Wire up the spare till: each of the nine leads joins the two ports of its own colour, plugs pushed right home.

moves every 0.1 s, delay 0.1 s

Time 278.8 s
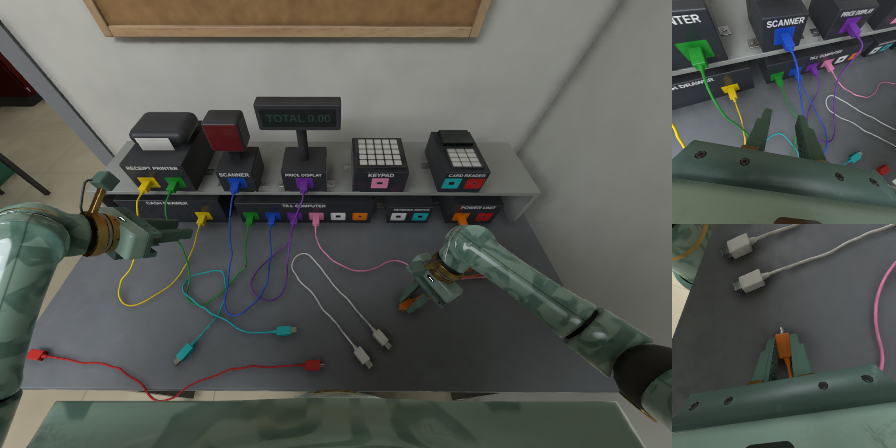C553 R545653302457587475449500586018e608594256 L423609327536573558585500447034e395597230 E500553

R497473503500505500500
R495463506500510500500
R491460510500518500500
R486463514500525501500e506494500
R484469517500531501500e502499498
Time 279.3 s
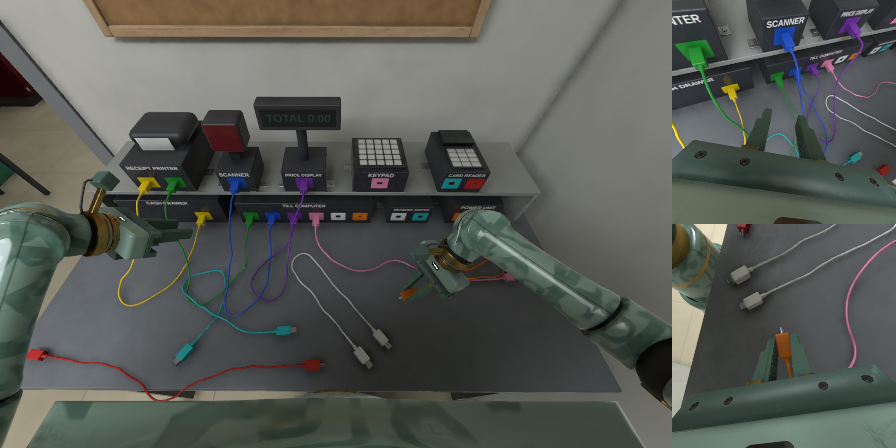C553 R543639304454587482463500593018e613589258 L423609327536573558585500447034e395597230 E500553

R483476518500533501500e498502498
R484483519500535501500e495505499
R484488519500535501500e490509499
R485493519500535500500e486513500
R485495519500535500500e481515501
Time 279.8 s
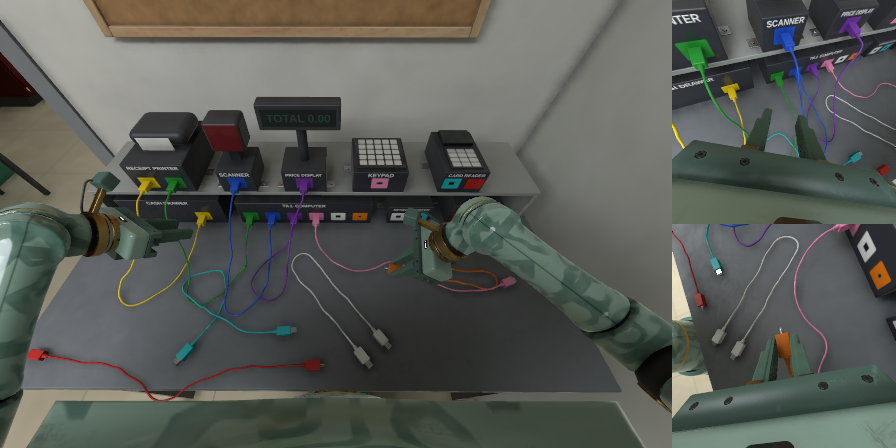C553 R535627314451587511522500598018e612591257 L423609327536573558585500447034e395597230 E500553

R485498518500535500500e476517501
R486500518501535500500e471518502
R487501518501535500500e466519502
R487502517500534500500
R487505516500534500500
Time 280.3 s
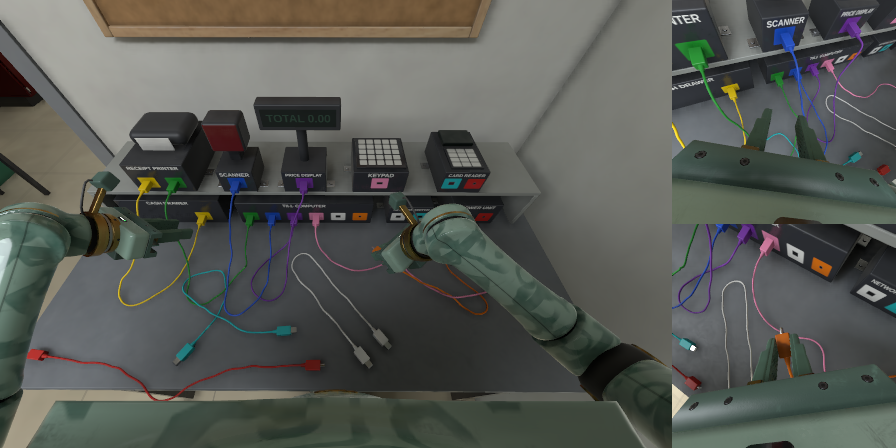C553 R527626324468586538576500565018e598600259 L423609327536573558585500447034e395597230 E500553

R488507517500534500500
R489512519500532500500
R491518521500528500500
R494524524500519500500
R496528525500512500500
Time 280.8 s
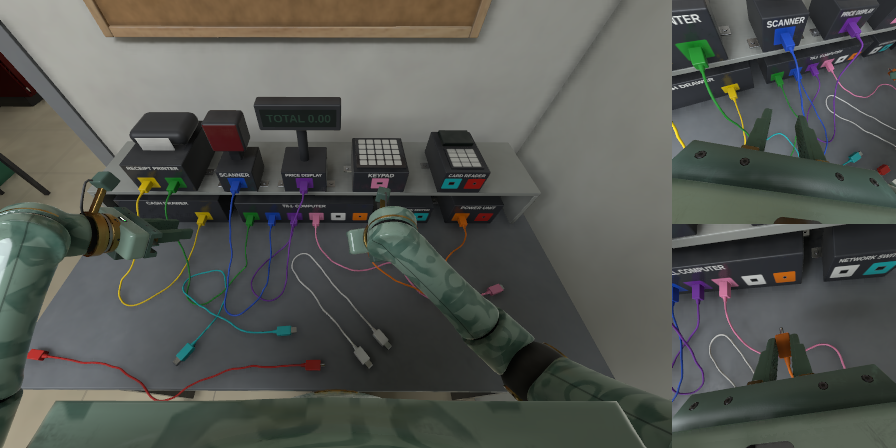C553 R521632334494587550599500511018e575606260 L423609327536573558585500447034e396597230 E500553

R498529524
R500528521500502500500
R501521516
R501514510
hold
